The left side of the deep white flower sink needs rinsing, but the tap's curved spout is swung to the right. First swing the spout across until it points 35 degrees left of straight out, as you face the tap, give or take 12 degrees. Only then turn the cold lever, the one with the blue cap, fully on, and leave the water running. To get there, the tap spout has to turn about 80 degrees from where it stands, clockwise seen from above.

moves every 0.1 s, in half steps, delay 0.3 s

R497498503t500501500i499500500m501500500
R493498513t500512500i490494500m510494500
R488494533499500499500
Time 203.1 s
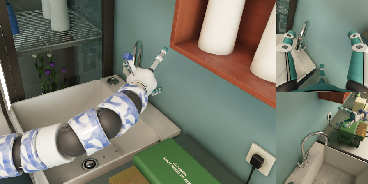C533 R517601445525507597597499475142t500418647i571541647m429541647e440623367

R483490550491500497500t500511500i491495500m509495500
R479488560477502498500t500507499i491495499m509495499
R479486563465504500500t500506500i491495500m509495500
R481484559455504501500t500505500i491495500m509495500
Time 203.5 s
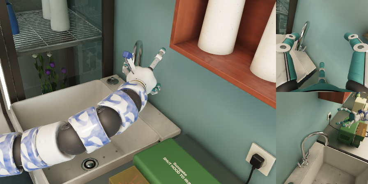C533 R516601449525508597597498475124t500430647i561535647m439535647e439623369

R481482556452504502500t500506500i490494500m510494500
R482482554451504503500t500507500i490494500m510494500
R482486554451506503500t500508500i490494500m510494500
R482486554449506504500t500508500i490494500m510494500
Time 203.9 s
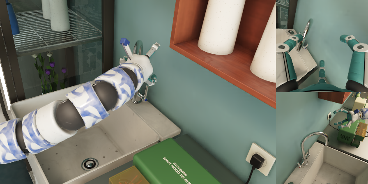C533 R514599458526528592596493475104t500437647i551529647m449529647e440615378

R482482554449506502500t500508500i496498500m504498500
R482486554448504503500t500508500i496498500m504498500
R482488557449504504500t500508500i498499500
R483488556449504504500t500500499i497498500m503498500
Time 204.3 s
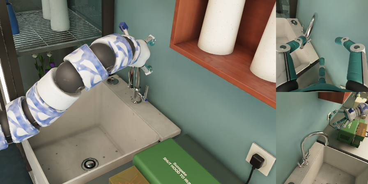C533 R512598466528552581596488474080t500447647i540523647m460523647e444602389

R482490557449504504500t500507499i487492497m513492497
R481490556449504504500t500504500i499499500m501499500
R482496557449504504500t500511499i489494497m511494497
R482496557449504504500t500501500i506503501m494503501
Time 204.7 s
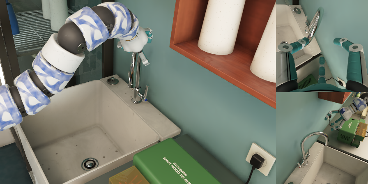C533 R509598474528572563596484476071t500452646i536521647m464521647e446588402

R482500554451504503500
R483500550455502501500t500497501
R486504539462502503500
R487502529473502502500i501501500m499501500
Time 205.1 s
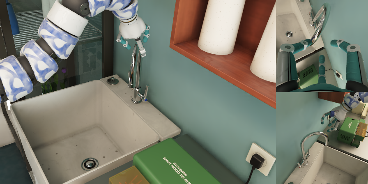C533 R507598483526587541596481480064t500458646i534519646m466519646e446572419

R489506517482502502500
hold
hold
hold
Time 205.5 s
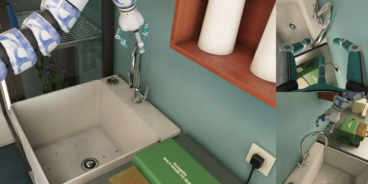C533 R505599488525594525596479482069t500457647i537521647m463521647e444562430

hold
hold
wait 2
R496496499
hold
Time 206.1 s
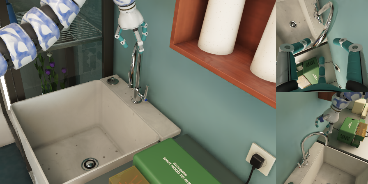C533 R505600488525594523596479482069t500457647i537521647m463521647e444561431

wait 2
R499502501t500501500i499500500m501500500
R502514507t500505500i496498500m504498500
R505530513
R506542514t500505500i496497500m504497500
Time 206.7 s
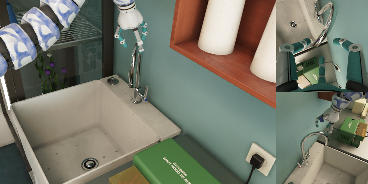C533 R505599488525594523596479482069t500457647i537521647m463521647e444561431

R503544514t500505500i496497500m504497500
R500538511t500505500i496497500m504497500
R496528507t500505500i496498500m504498500
R496516504t500505500i495498500m505498500
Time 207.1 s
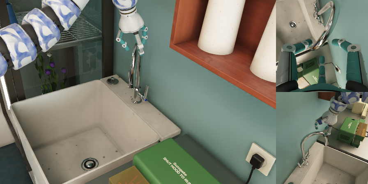C533 R506605490525594523596479482059t500463647i533519647m467519647e444563432

Rt500505500i496498500m504498500
Rt500505500i496498500m504498500
Rt500505500i496497500m504497500
Rt500505500i496498500m504498500
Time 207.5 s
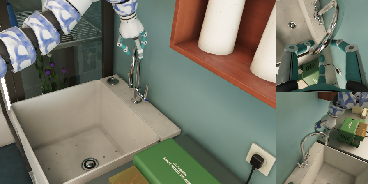C533 R506609491525594523596479482046t500470647i527516647m473516647e444565432

Rt500505500i496497500m504498500
Rt500505500i495497500m504498500
R494498500501502501500t500505500i495497500m504498500
R484500502503510503500t500503500i495497500m504497500
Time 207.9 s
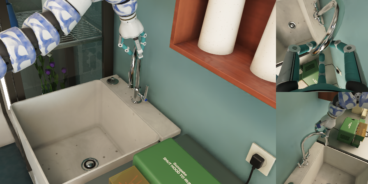C533 R506609491525594523596479482037t500475647i524514647m476514647e444566432

R472500504506518505500t500500499i495496499m504497500
R456500508509530508500i494495499m500499500
R447498513512538511500i494495499m499500500
R441498519513544512500i495495499
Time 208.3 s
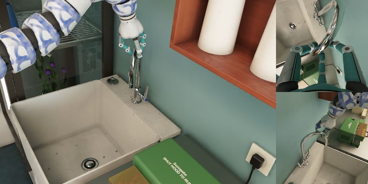C533 R505609491525594523596480478030t500478647i520514648m480512647e443566432

R438500522513546515500i494495499
R440500526513548515500t500501500i494494499
R442498530513548515500t500500501
R443498534513548515500i494494499
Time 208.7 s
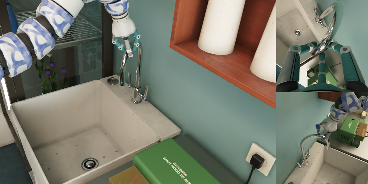C533 R497609494524594524589488457029t500476646i517512648m479512647e437570434

R447500536513546515500t500501500i493494499
R450500538513546515500t500501499i493494498
R453500541513546515500i493493498
R456498547513546515500i493493498
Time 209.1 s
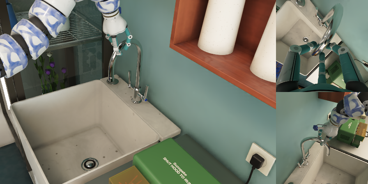C533 R488609499523594525575499434027t500475648i513510649m479512647e432572438

R459498549513548515500t500504499i495494497m503498499
R462498552512548517500t500509497i491492493m508495496
R466496553513548515500t500512495i488490490m513493494
R469496556513546515500t500512495i487489490m512493494
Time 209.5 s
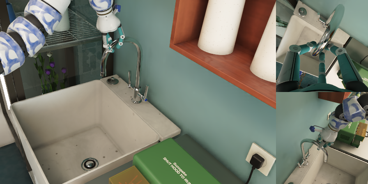C533 R482610506522594526556510418024t500474647i508508649m479512647e428571442

R471496558513546515500t500512495i489489492m507494497
R475494559513546515500i491489493m502494498
R482492554512544514500i493489494m499494500
R486494544509536511500
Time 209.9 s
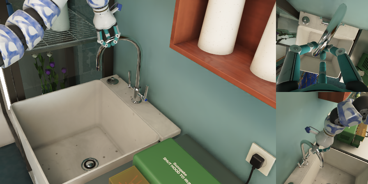C533 R477610515520594527532519407015t500476647i504507645m489510643e426567447

R490492531509526508500
R492494517i494488494m500493499
hold
hold
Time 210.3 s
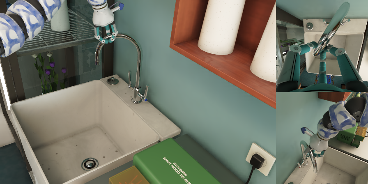C533 R475610522520594527510525404015t500476647i504507645m489510644e426562451

Rt500513495i495488495m498493500
hold
hold
R494490500t500508497i497494497m499497500
R494486500t500501500i500500499m500500499
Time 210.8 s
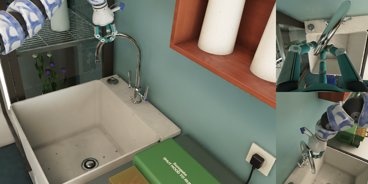C533 R475610523520594527507527404015t500475648i504506646m489509644e426562451

R493482499t500498500i502501500m498501500
R494478495t500496500i503501500m496502500
R495474490501500496500t500492499i512505499m490504501
R497470486503500494500t500481498i531513498m479510502
R499456475505500491500t500479499i536517499m475512502
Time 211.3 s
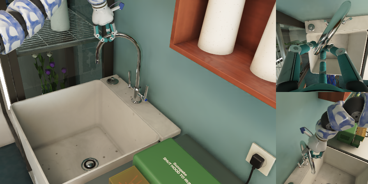C533 R474609524520594528507527404020t500473648i506509646m488510644e425561451

R506440462508500488500t500487500i526512501m480510502
R531436441511502483500t500496500i512505501m488506501
R556444426512502481500
R581464417511502480500
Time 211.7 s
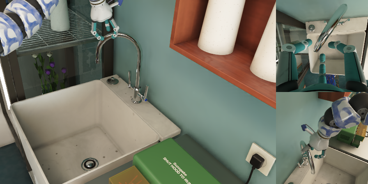C533 R474603521523593530508529405066t500454647i534521646m468520646e423563450

R599484418511502480500
R609510427509500481500m499500500
R616526441509500484500
R616548455508500486500
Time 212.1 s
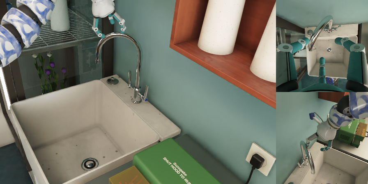C533 R483595511532588535510534406077t500453647i541523647m460524647e426569442

R612562471508500488500
R606576487508500488500
R598586501507500490500
R585600517505500491500
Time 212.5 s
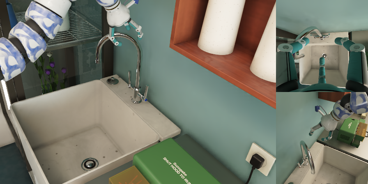C533 R502600502539583539513537408078t500453647i541523647m460523647e435575433

R574604529
R554602536
R535592538
R517572532503500497500
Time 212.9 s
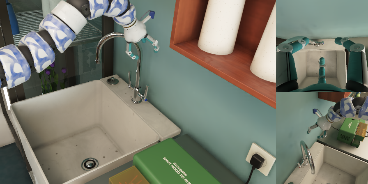C533 R518614502543580541515539409078t500453647i541523647m460523647e442580430

R504554523
R495534514
hold
hold
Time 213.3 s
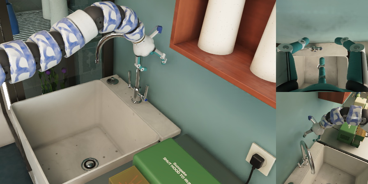C533 R524628507544580542515539409078t500453647i541523647m460523647e445580432

hold
hold
hold
hold
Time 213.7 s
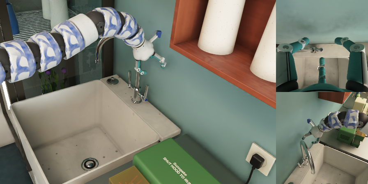C533 R524631508544579543516540410078t500453647i541523647m460523647e445581432

hold
R499502499
R499514499e500516503
R499530499e500534503
R497550500e500552503
R499564499e500562500
R497572500e500566500
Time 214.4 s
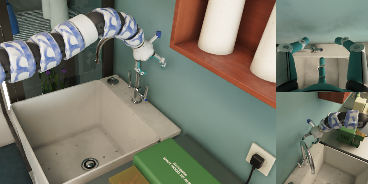C533 R524632508544579543516540410078t500453647i541523647m460523647e444583433

R497568500e500564500
R497564500e500562500
R497560500e501560501
R497552500e503556500
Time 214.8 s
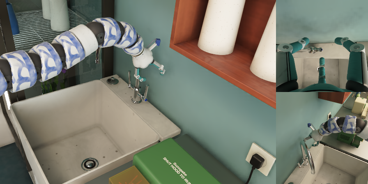C533 R524642508544579543516540410078t500453647i541523647m460523647e444594433

R499536499e503542500
Re503522500
hold
hold
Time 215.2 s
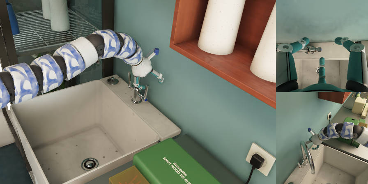C533 R524652508544579543516540410078t500453647i541523647m460523647e444603433

hold
Rt500511500i492495500
Rt500512503i493496503
Rt500510504i493496503
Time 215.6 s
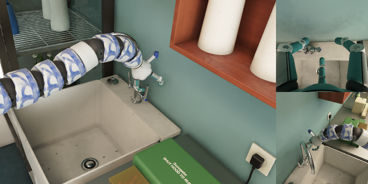C533 R524653508544579543516540410078t500453647i541523647m460523647e444604433

Rt500511503i493496503
Rt500515500i491495501
Rt500518498i489494500
Rt500518497i488494499
